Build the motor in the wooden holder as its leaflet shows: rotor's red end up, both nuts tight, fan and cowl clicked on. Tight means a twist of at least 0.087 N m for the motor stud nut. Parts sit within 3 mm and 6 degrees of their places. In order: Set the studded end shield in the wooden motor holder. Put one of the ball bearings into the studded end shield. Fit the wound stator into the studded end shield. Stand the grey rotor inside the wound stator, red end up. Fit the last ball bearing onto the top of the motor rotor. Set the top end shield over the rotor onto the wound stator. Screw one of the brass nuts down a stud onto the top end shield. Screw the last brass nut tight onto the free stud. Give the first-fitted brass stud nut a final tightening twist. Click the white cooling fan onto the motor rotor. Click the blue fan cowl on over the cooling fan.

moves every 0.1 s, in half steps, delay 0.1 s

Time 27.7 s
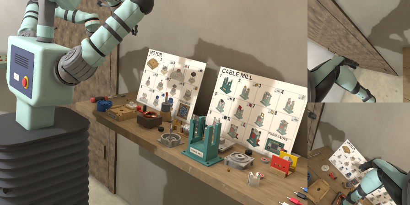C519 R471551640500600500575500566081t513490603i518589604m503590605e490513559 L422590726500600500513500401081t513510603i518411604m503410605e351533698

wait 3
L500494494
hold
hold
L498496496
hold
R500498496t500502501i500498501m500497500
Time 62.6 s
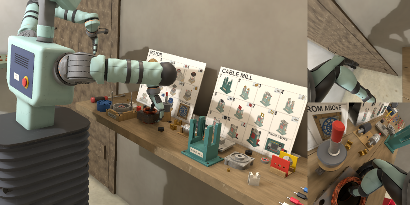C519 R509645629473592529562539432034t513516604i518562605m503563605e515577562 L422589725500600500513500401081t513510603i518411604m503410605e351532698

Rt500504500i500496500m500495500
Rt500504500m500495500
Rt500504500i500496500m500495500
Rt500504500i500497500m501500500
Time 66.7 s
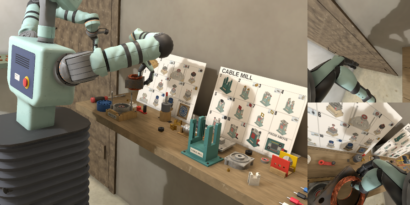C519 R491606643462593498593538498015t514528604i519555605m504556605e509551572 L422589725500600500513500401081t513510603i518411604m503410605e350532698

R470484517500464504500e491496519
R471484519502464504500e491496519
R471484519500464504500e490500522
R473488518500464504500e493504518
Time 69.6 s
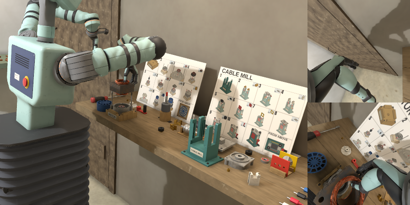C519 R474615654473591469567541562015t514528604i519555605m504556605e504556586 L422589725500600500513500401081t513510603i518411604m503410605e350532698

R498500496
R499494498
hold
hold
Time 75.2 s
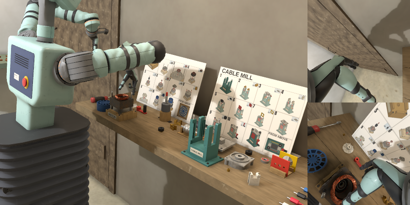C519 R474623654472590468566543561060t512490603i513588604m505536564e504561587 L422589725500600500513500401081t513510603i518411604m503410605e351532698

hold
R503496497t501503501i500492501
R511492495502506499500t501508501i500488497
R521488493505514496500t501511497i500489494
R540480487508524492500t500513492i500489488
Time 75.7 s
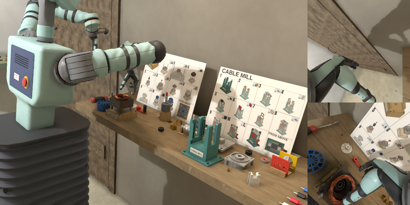C519 R476622654471591470569541560051t513494604i513578603m505537562e504560586 L422589725500600500513500401081t513510603i518411604m503410605e351532698

R559472481510536487500t499512487i500489489
R575466477511548485500t500511489i501489493
R585462475511554480500t500511493i501490497e512478467
R589464475509556479500t501510497i501495500
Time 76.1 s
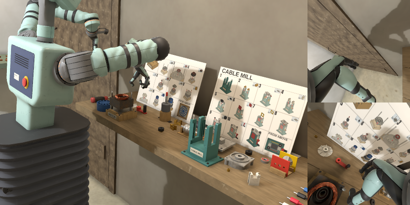C519 R490617651474595486587530538029t513510592i513565592m505537562e507556580 L422589725500600500513500401081t513510603i518411604m503410605e351532698

R592468476506558478500t500506499i500495500
R592474476504558474500t500503500
R590480477502558473500t500501500
R579494482500550478500i500499500
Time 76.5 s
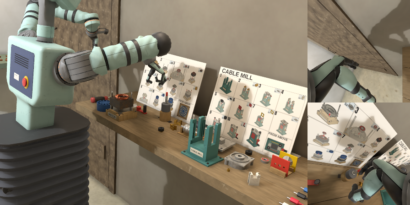C519 R511611646487599499599513497018t513517591i514559591m505537562e508551575 L422589725500600500513500401081t513510603i518411604m503410605e351532698

R561508485499540483500t501503500
R537516489499524487500t500503499i500496499m500500499
R515516494500510494500t500502500i500499500m501500500
R503510497t500503499i500497499m500500499
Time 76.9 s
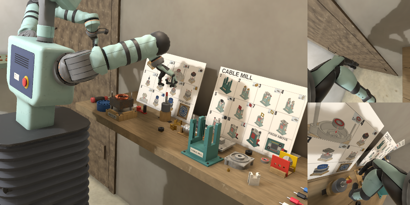C519 R523613644498600500596502472015t514520590i514557591m505537562e507550577 L422589725500600500513500401081t513510603i518411604m503410605e351532698

R499502498499500498500t500500501i500502500m500500501
hold
hold
R500502496t500499500
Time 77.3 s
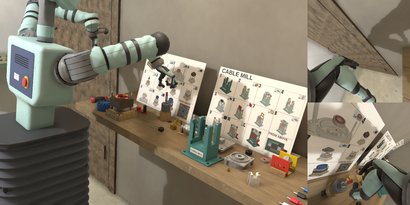C519 R523614644498600500596501472015t514520591i514558591m505537563e507551578 L422589725500600500513500401081t513510603i518411604m503410605e350532698

R500508496501500497500
R501510497
R499512498
R498520496
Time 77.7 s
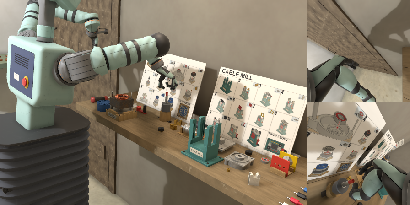C519 R523617644500600500596500472015t514520591i514559591m505537563e507552578 L422589725500600500513500401081t513510603i518411604m503410605e351532698

R498528496
R499532498
R499532498e504532505
R499522498
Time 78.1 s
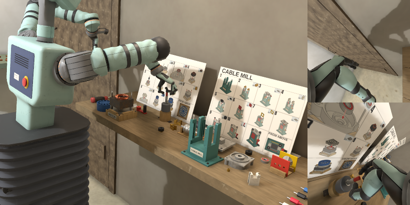C519 R523623644500600500596500472015t514520591i514559591m505537563e508556579 L422589725500600500513500401081t513510603i518411604m503410605e351532698

R498512496
R500504496
hold
hold
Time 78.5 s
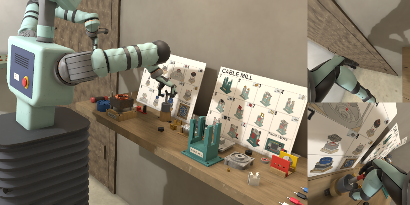C519 R523626644500600500596500472015t514520591i514559591m505537563e508559579 L422589725500600500513500401081t513510603i518411604m503410605e350532698

hold
Rt501505500i500496501
hold
Ri501495500
Ri501495500
Rt500501500i501495500
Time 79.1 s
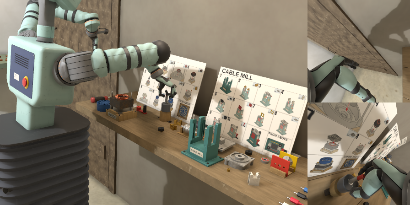C519 R523626644500600500596500472009t515524591i514555592m505537563e508559579 L422589725500600500513500401081t513510603i518411604m503410605e350532698

Rt500502500i500495500
Rt500502500i500495500
Rt500503500i500495500
Rt500503500i500499500
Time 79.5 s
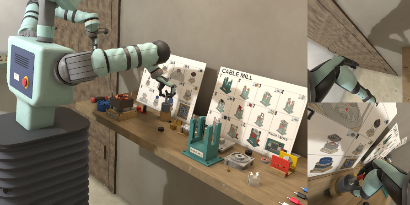C519 R523626644500600500596500472004t515526591i515549592m505537563e508559579 L422589725500600500513500401081t513510603i518411604m503410605e350532698

Rt500502498i501496497m500500499
Rt501511493i502488492m500500497
Rt502518488i504482486
Rt503520487i504481485m500500497
Rt503521487i502480485m500500497
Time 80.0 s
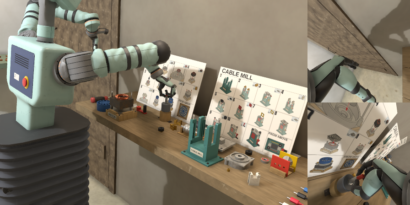C519 R523626644500600500596500472002t514528590i517548591m505537560e508559579 L422589725500600500513500401081t513510603i518411604m503410605e350532698

R497490499
R497480497m500500497
R499460498i505479483
R499442498
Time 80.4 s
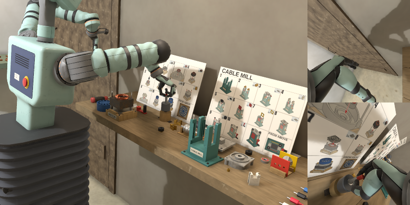C519 R523624644500600500596500472001t515528591i516547592m505537557e508558579 L422589725500600500513500401081t513510603i518411604m503410605e350532698

R498436496m500500498
R497448497
R498468496
Rt503521485m500500498
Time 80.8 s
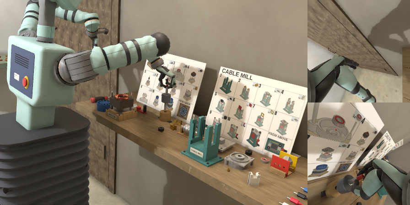C519 R523614644500600500596500472001t515528591i515547593m505537555e507551578 L422589725500600500513500401081t513510603i518411604m503410605e350532698

R499492498
hold
hold
hold
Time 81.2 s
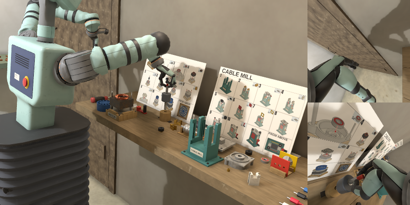C519 R523613644499600500596500472001t515528591i515547593m505537553e507551578 L422589725500600500513500401081t513510603i518411604m503410605e350532698

hold
hold
hold
R495482498
R486468497500502500500
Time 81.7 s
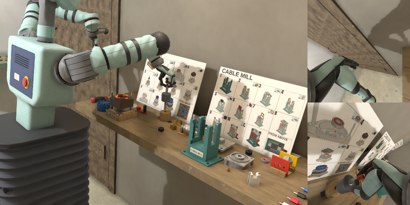C519 R523613644500600500596500472001t515528591i515547593m505537553e507551578 L422589725500600500513500401081t513510603i518411604m503410605e350532698

R465452500500506500500
R444440500500510500500
R425436501500514500500
R411438505500516500500
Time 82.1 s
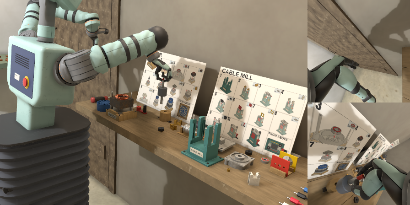C519 R516605644500600500595500468001t515528591i515547593m505537553e504544579 L422589725500600500513500401081t513510603i518411604m503410605e350532698

R405444506500518500500
R402452504498518501500e457474542
R399460503498518501500
R395468503500520500500
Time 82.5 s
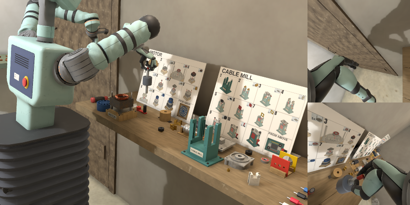C519 R496594646501600500590500456001t515528591i515547593m505537553e496536586 L422589725500600500513500401081t513510603i518411604m503410605e350532698

R395482503500520500500e441478546
R401498503498518501500
R426526501498514501500
R456552499500508500500
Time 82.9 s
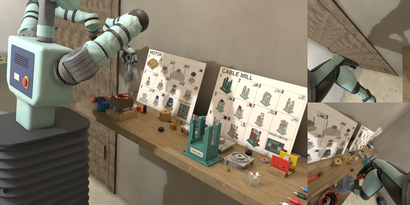C519 R474591648501600500583499444001t515528591i515547593m505537553e484532596 L422589725500600500513500401081t513510603i518411604m503410605e351532698

R480564500500504500500
R495564498
R500548496
R498528494
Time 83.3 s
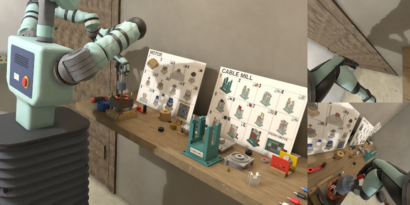C519 R468605648502600499580498441001t515528591i515547593m505537553e484542602 L422589725500600500513500401081t513510603i518411604m503410605e351532698

R498508494
R498496496
hold
hold
